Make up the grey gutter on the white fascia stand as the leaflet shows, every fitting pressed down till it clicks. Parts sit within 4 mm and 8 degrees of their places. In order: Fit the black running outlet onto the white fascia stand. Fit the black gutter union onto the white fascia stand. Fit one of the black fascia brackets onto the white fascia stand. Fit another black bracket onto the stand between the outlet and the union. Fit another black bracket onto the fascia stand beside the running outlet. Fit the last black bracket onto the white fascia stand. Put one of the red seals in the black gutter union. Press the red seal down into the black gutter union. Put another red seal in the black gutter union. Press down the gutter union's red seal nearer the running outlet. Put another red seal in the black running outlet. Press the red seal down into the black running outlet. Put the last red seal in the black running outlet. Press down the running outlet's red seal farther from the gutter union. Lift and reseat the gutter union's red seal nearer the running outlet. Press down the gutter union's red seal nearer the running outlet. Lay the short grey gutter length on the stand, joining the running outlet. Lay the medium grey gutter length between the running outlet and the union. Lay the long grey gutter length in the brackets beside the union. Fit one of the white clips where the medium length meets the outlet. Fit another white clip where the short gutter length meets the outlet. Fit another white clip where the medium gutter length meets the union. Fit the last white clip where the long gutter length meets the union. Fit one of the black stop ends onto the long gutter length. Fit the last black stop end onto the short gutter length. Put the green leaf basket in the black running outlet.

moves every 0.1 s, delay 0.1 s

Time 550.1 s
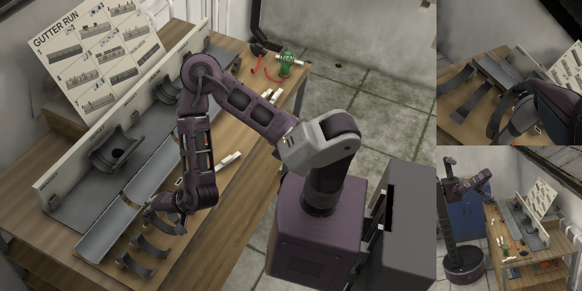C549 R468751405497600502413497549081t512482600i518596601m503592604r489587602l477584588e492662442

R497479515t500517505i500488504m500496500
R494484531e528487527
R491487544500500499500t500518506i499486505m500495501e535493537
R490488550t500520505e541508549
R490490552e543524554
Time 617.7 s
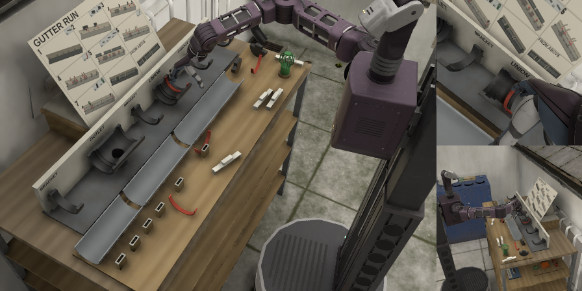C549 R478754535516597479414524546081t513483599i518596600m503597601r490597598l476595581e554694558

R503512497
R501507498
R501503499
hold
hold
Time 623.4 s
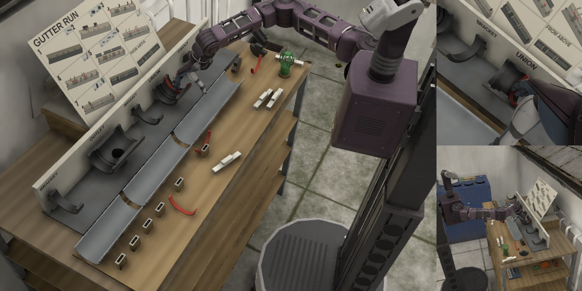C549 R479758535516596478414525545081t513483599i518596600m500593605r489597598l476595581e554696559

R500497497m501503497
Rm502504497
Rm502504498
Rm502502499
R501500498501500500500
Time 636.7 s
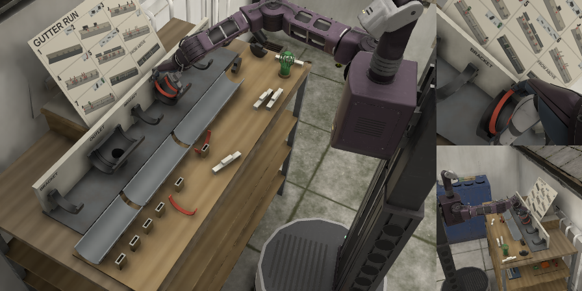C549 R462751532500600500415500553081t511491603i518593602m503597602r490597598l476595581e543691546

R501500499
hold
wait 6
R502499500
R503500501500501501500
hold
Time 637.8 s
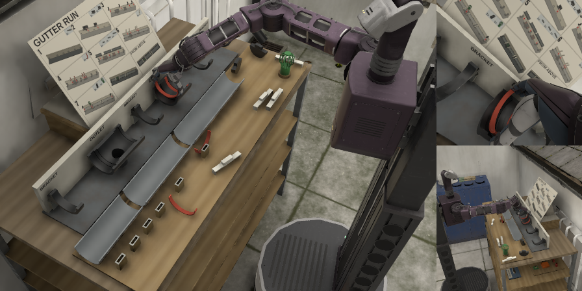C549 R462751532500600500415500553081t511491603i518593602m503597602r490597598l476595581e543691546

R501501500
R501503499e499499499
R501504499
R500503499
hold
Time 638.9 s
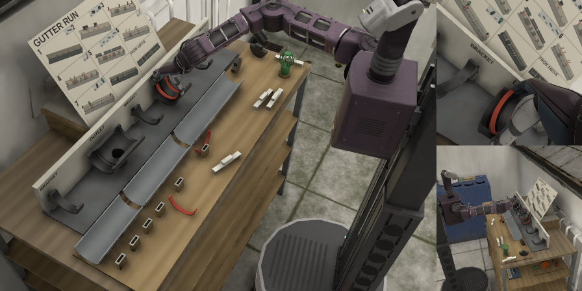C549 R462753532499600500416500554081t511490603i518593602m503597602r490597598l476595581e543692546

R501500499t500499499i500501499m500501499r500501499l500501499
R501499499t500499499i500502499r500501500l500502499
R501498499r500500501
R500495498500499500500t500499500r500499500
R498486492498497498500t501498499i500501499r500499500l500503498
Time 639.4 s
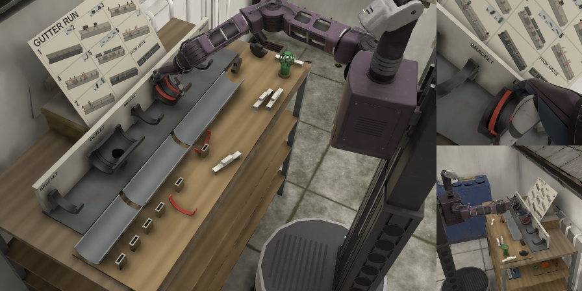C549 R462754532500600500415500553081t511489602i518594601m503598601r490598598l476596580e543692546

R497479487496495495500t501496499i500501499m500499500l500501499
R506483485495496492500t501495498i500502499l500499501
R517494486493498491500t501496499
R523506487492499490500t501497499l500499501
R523515488493500491500
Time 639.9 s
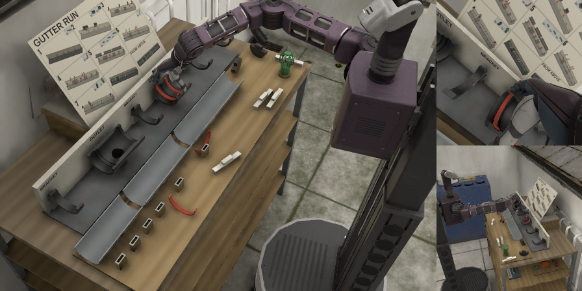C549 R466747526512599491413515548081t512484600i518596600m503597601r490597598l476596580e543689547

R515518492495500493500e501506502
R508517494497500495500
R503512497
R501507498
hold
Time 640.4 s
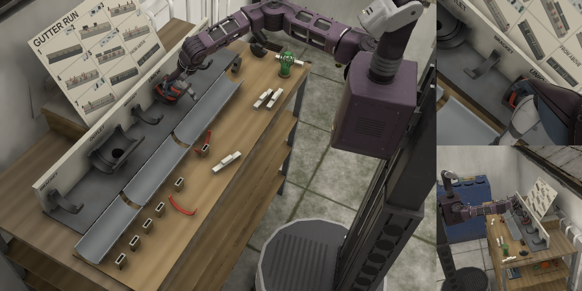C549 R472755523521596484415526546081t513483600i518596600m503597601r490597598l476595581e543692547

R501500499
hold
hold
R501505500
R501510500
R501511498499500500500
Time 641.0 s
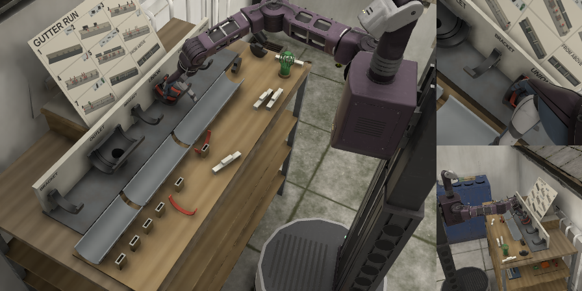C549 R472758523521597484415526546081t513483600i518596600m503597601r490597598l476595581e543694547

R500508496
R500506496500500500500
Rm501499502
hold
hold
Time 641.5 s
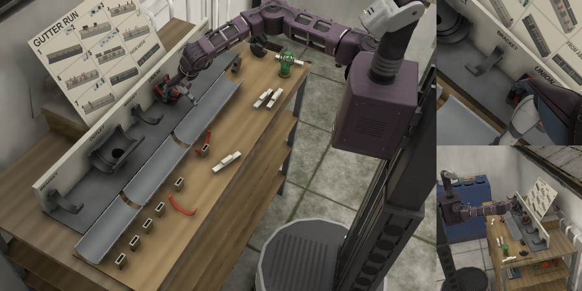C549 R472760522519597485415524546081t513483600i518596600m503597600r490597598l476595581e543695547

R501504498
R500504497
hold
R501505497
hold
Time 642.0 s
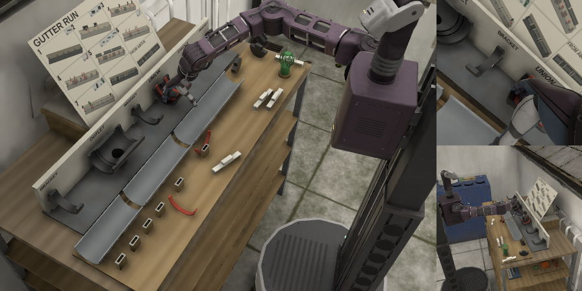C549 R471760522519597485415524546081t513482599i518596600m504597602r490598598l476595581e543695546

hold
hold
Rm499500500r500498501
hold
hold
Rr500497502
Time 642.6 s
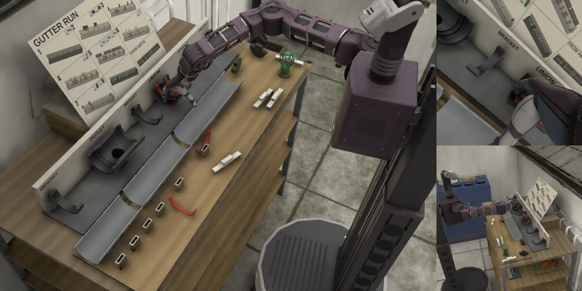C549 R471760522519597485415524546081t513482599i518596600m504597602r489598597l476595581e543695546

Rm499500500
hold
R501503499
R500502498m499500499
R500502497r501496502
hold
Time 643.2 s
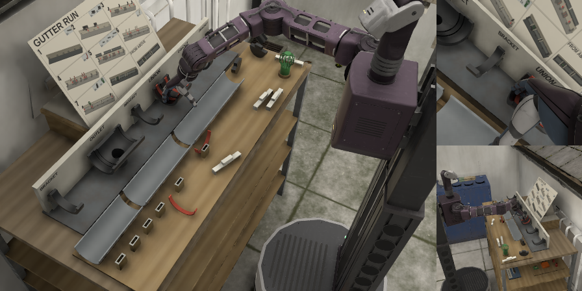C549 R471760522519597485415524546081t513482599i518596600m504596602r489598598l476595581e543695546

R501503498m499501500
Rr500499500
hold
Rr500500499
hold
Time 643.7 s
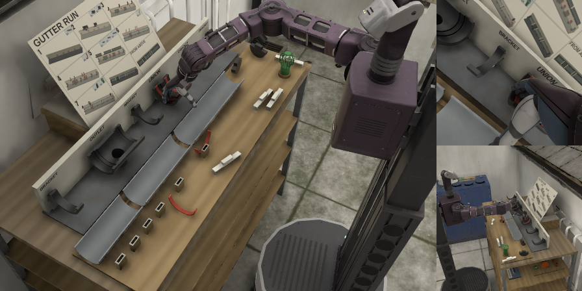C549 R471760521520597484415525546081t513483600i518596600m503597601r490596599l476595581e542695546

hold
Rr500501500
R501501498
Rm500500501
R500502498
R500503498m501499501
R501504498
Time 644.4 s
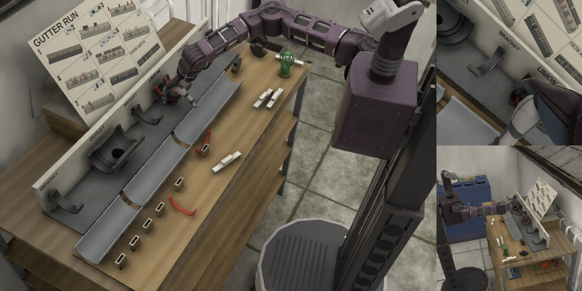C549 R471760521520597484415525546081t513483600i518596600m502597601r489597598l476595581e542695545

hold
hold
R501499499
R501495499m502499501
R502493501498500499500
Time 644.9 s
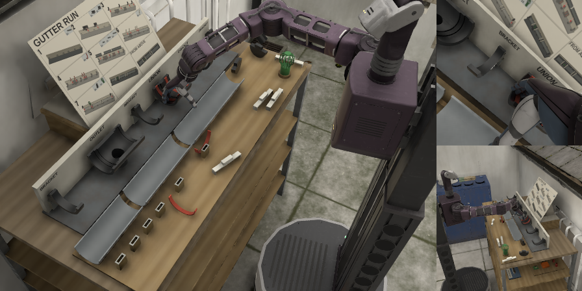C549 R471760521520597484415525546081t513483600i518596600m504597602r489597598l476595581e542695546

R504493503498500500500m500500499
R506495507498500501500
R506498508497501502500
R505501507
R503503505
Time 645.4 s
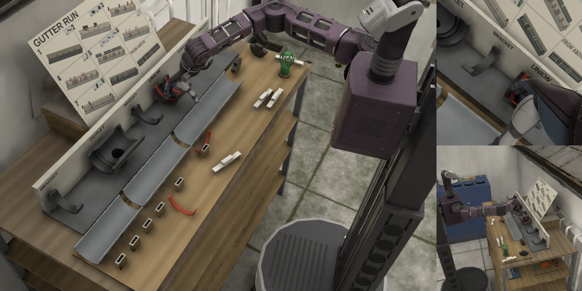C549 R473758525518596480415526546081t513483600i518596600m504597601r489597598l476595581e546695550

R502503501
R501503499
hold
R500501498
Rm500500501
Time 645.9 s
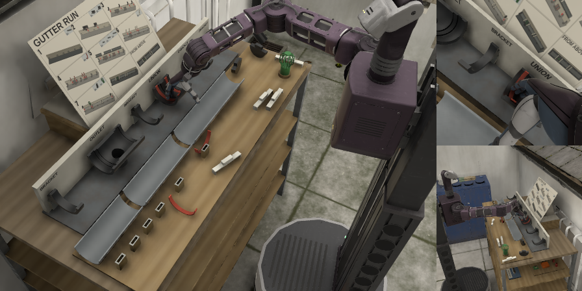C549 R474759525518596480415526546081t513483600i518596600m504596601r489597598l476595581e546695551

R500501497
Rm500501501
R500500498
hold
hold
R500498497501499499500m500499500
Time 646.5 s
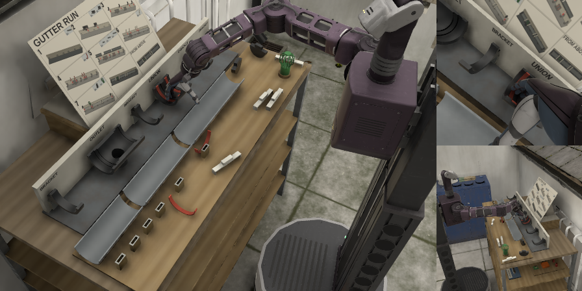C549 R473760525518596480415526546081t513483600i518596600m504597602r489597598l476595581e546696550

R499497496r501500500
R498497495502500499500
R498499494503500499500
R499501495e496497494
R501503497
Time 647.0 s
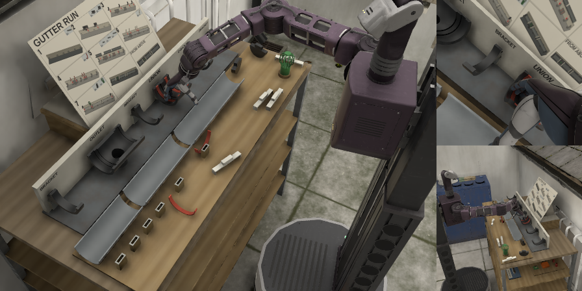C549 R472760523520597484415526546081t513483600i518596600m504597602r490597598l476595581e544695547

R501504498
R501506498
R501507497
R502509497m500501500
R502512498
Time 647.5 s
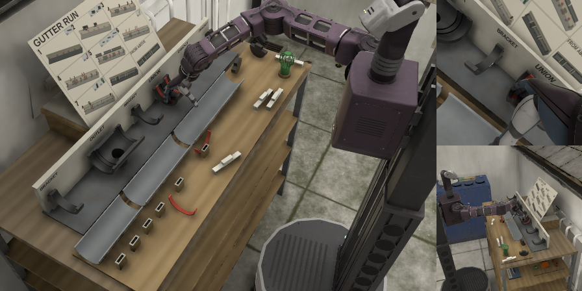C549 R472761522519597484415524547081t513483600i518596600m503597600r490597598l476595581e543695547

R502514499
R502514499
hold
Rm501500503
Rm502500504
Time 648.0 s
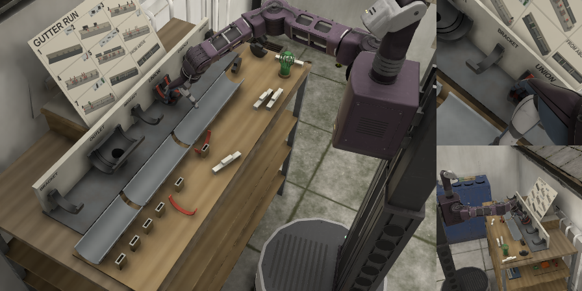C549 R472762522516598486414521547081t513483600i518596600m503597599r490597598l476595581e543696547

R501510499
R500500500m502501504
R499489500
R499476500
R501466498499501498500m500500499
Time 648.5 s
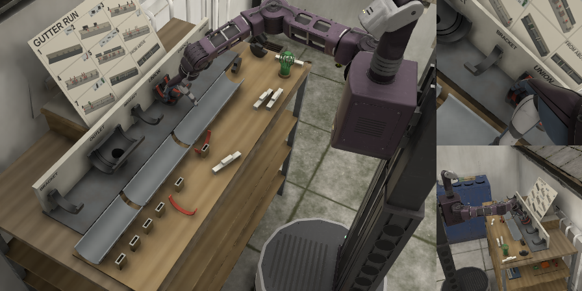C549 R472758523519597485415524547081t513482599i518596600m504597603r490597598l476595581e544695547

R506465491501508500500m499499498e502477499
R510470483503516502500e499470493
R514484475505525504500e494466483
R517498470506532505500e487468470
R519510467508536504500e481471454
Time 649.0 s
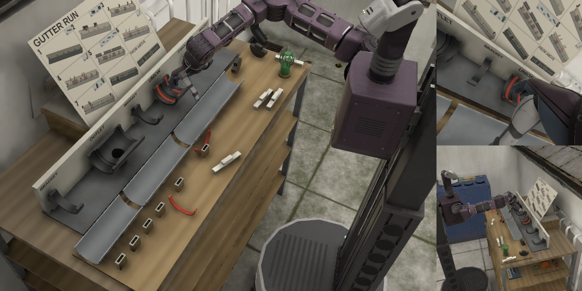C549 R477746513509598485436517574081t513482599i518596600m503596601r490597598l476595581e541678541

R519517466509537503500e478484446
R518521467509536502500e478495441
R516522470508533501500e482504444
R513518477507526501500e487508454
R509513484505518500500e492507464
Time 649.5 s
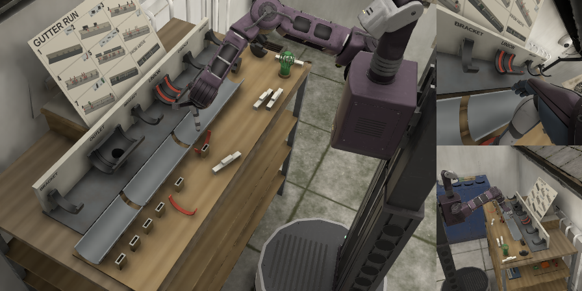C549 R485755499500600497486503599081t513482599i518596600m503596601r490597598l476595581e533674517

R505506491502509500500
hold
R501500500500500500500
hold
hold
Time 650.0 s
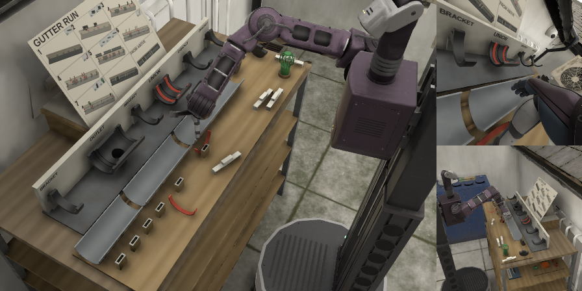C549 R486758496500600500498500600081t513482599i518596600m503596601r490597598l476595581e531676508

hold
hold
R501500499
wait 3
B500503497
B499511487
B499523473
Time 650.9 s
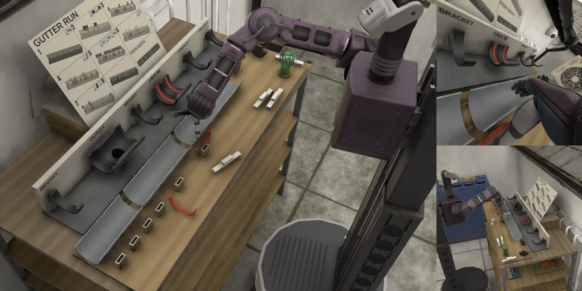C549 R487758497500600500499500600081t513482599i518596600m503596601r490597598l476595581e531676507

B499535460
R500500496 B499546449
B499554439
B500559432
B500562429
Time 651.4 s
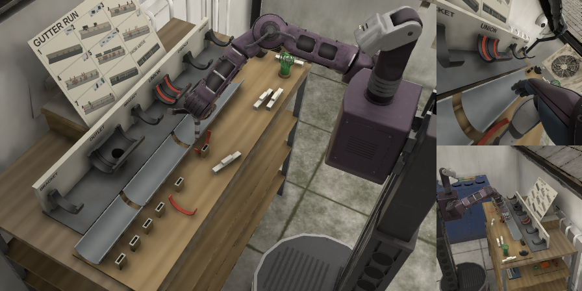C549 R489758496500600500520500598081t513482599i518596600m503596601r490597598l476595581e534676498

B500563427
B500562428
B500558433
B500551441
B500542451
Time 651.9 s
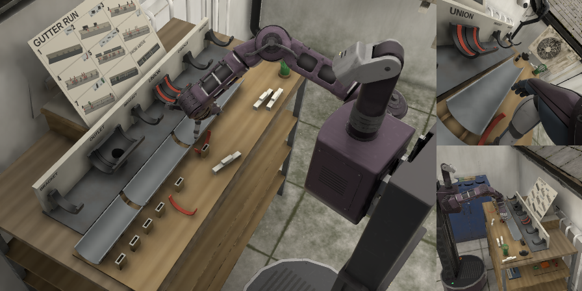C549 R491758496500600500542500591081t513482599i518596600m503596601r490597598l476595581e536676488

B499532462
B499521476
B499509490
hold
hold
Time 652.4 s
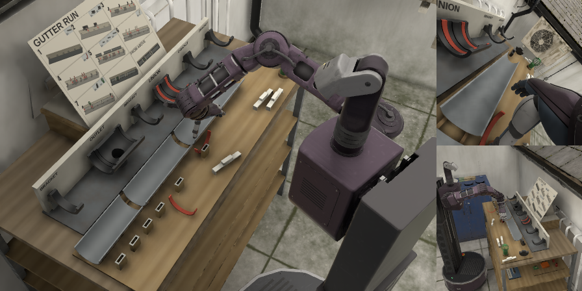C549 R492758496500600500551500586081t513482599i518596600m503596601r490597598l476595581e536676482

hold
hold
hold
R497498486l500499501
R496498475e491496486
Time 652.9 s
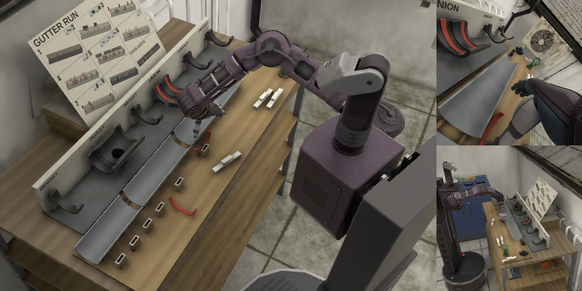C549 R492758496500600500551500586081t513482599i518596600m503596601r490597598l476595581e536676482

R496504475e490499485
R496509482e492505490
R498507491e495505495
R500502497e499502499
hold
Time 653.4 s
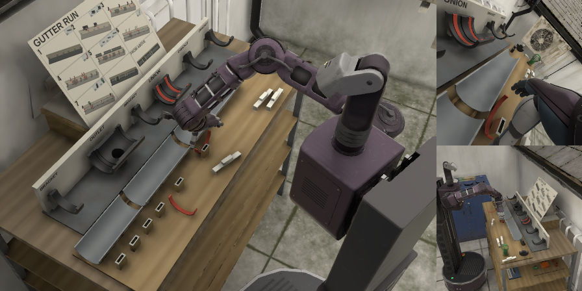C549 R490760487500600500551500586081t513482599i518596600m503596601r490597598l476594581e532677477

hold
hold
hold
R500507499
R500514499e498515504
R500517499
